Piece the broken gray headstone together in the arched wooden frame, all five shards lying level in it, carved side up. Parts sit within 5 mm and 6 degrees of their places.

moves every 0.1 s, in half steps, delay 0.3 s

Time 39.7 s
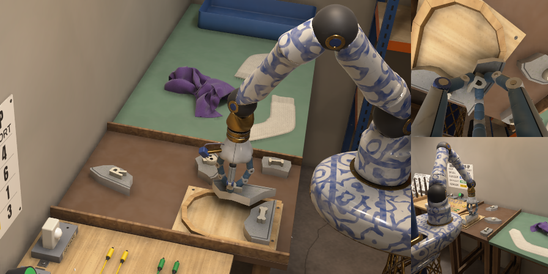C532 R538753596500600500520500598021t500481646i516508646m484509646e579626566

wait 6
R500500500500502500500
R501502497498502501500
R501504497498502501500
R500506500
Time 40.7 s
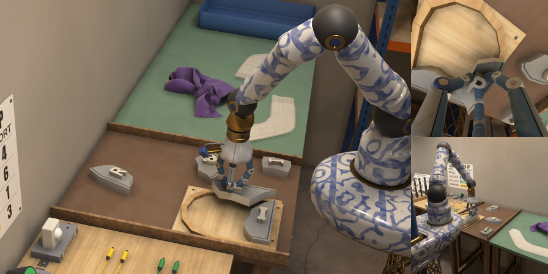C532 R538753596500600500520500598021t500481646i516509646m484509647e579626566

R500508500
R499510498
R501508496
R500506494
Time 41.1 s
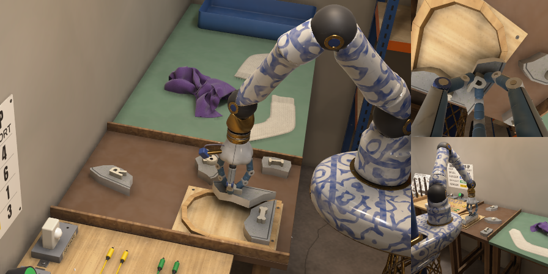C532 R538754595499600499521501598021t500481646i516509646m484509647e578627567

R498504494
R499506496
R499510498
R500514500
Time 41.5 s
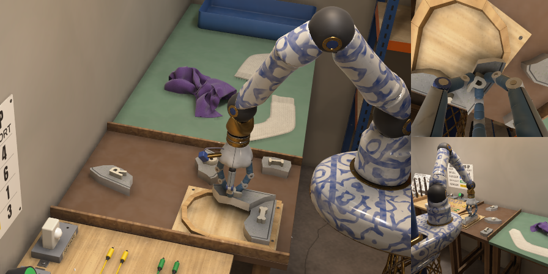C532 R538756594499600500521501598021t500481646i516509646m484509647e577628566

R503512503
R505508503
R507506502
R506504504
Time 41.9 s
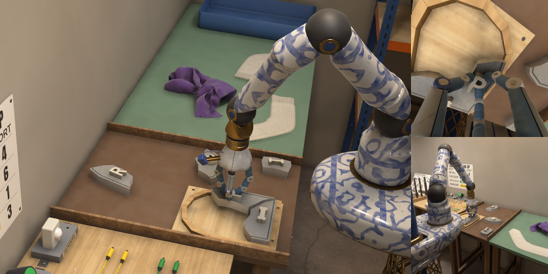C532 R538758594499600500521501598021t500481646i516509646m484509647e575629567

R506502504
hold
R503500501
hold
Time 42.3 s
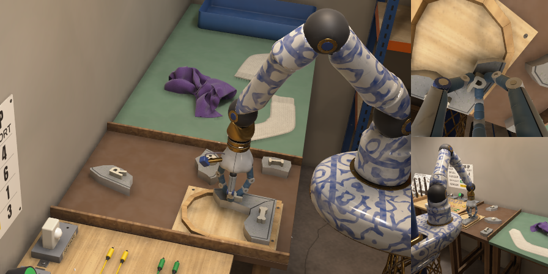C532 R539759595499600500521501598021t500481646i516509646m484509647e575629568

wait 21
Ri491494496m509493495
hold
hold
hold
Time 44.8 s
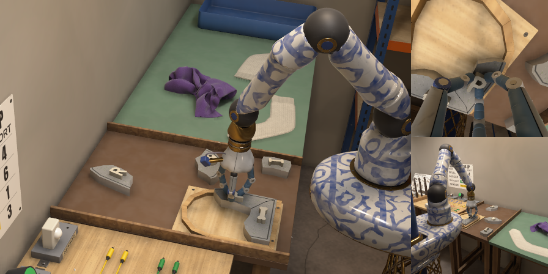C532 R539759595499600500521501598021t500481646i516509646m484509647e575629568

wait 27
R500502500499500498500t500506497i494496497m506496497
R498502501501498497500t500501499i498499499m502499499
R498502501501498497500t500499500i501500500m499500500
Rt500499500i501501500m499501500
R500500500t500498500i502501500m498501500
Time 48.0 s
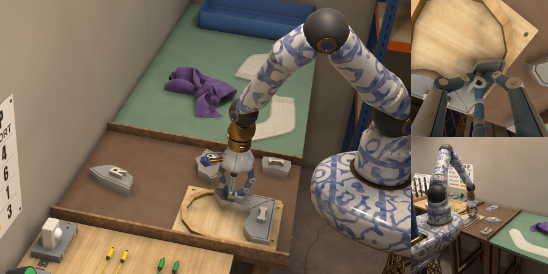C532 R539760595500600500521500598021t500481646i517509647m484509647e574630567

Rt500498500i502501500m498501500
Rt500493500i507504500m494504500
R500498500t500488500i513508500m490506500
R500488500t500486500i518511499m487508500
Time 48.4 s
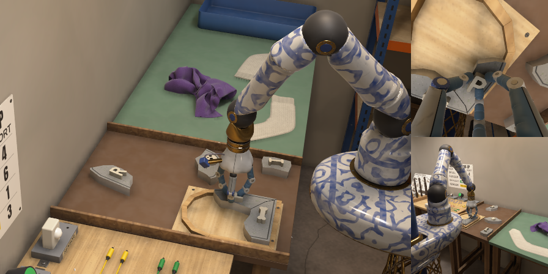C532 R539760595501600500520500598026t500478646i518510647m482510647e574630567

R501474502i512507500
R499456511i504503500
R499446523500502500500
R498460559500506500500e508488518
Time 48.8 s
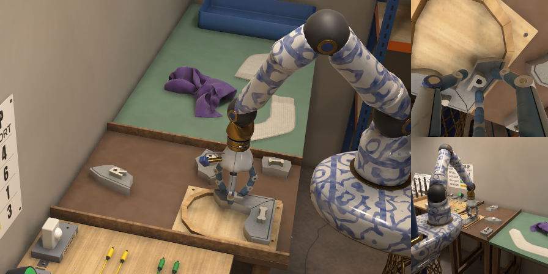C532 R539757595501600500520500598056t500464647i533519646m470517647e576628567

R497482595500508500500
R496496619500508500500
R498500625500508500500
R498506612500508500500
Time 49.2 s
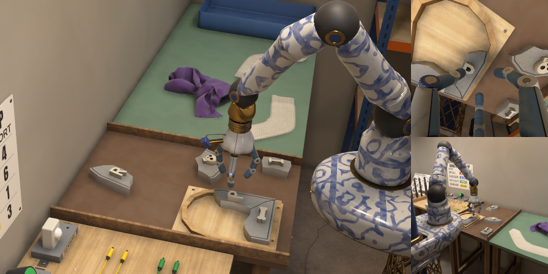C532 R539749608500600500524500597059t500463647i533519646m468518647e578625572

R499516593500506500500
R500520557
R499520523503502501500
R499512504
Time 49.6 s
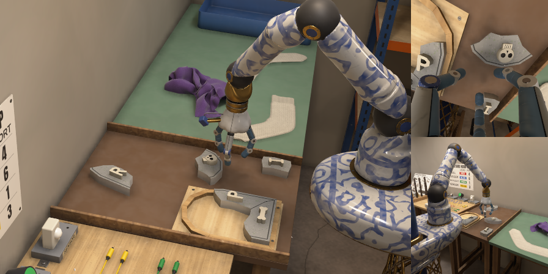C532 R538750632501600499529501596059t500463647i533519646m468519647e571630586

R500504500
R502500499500500500500
hold
R500500500
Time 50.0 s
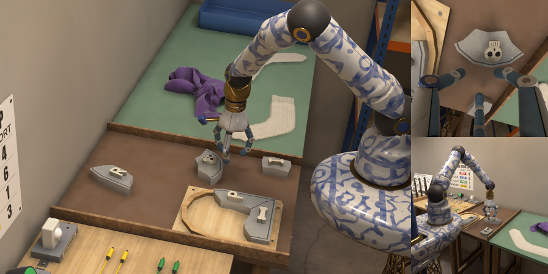C532 R538753635500600500530500595059t500463647i533519647m468519647e569632588

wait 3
B506500499
B516499498
B524499498
B527499498
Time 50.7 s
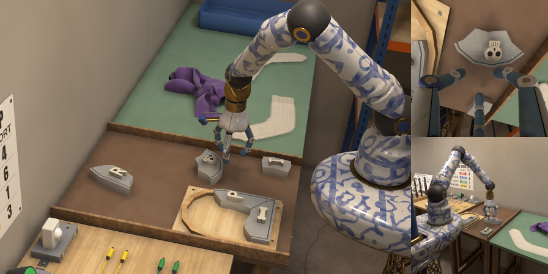C532 R538753635500600500530500595059t500463647i533519647m468519647e568632589

B524499497
B517499498
hold
hold
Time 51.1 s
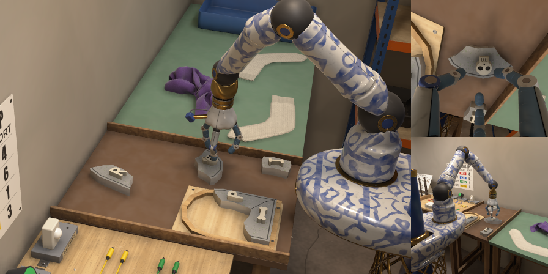C532 R527753639500600500531500595059t500463647i533519647m468519647e558632592

hold
hold
hold
hold
